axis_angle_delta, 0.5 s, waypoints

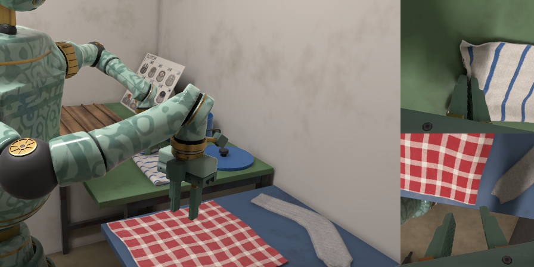R 569 -175 137, 0 0 -100, 90 -44 0, 36. L 320 393 17, 10 -14 -98, 60 -78 17, 3. Base. Camera 693 -869 537, -14 94 -32, 98 17 7

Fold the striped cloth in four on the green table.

right position: 0.1 0.1 0.0; rotation: -0.09 0.21 0.97 0.7
left position: 0.2 -0.2 0.8; rotation: 0.76 0.65 0.00 2.4; gripper: 0.3
base: 0.0 0.0 0.0
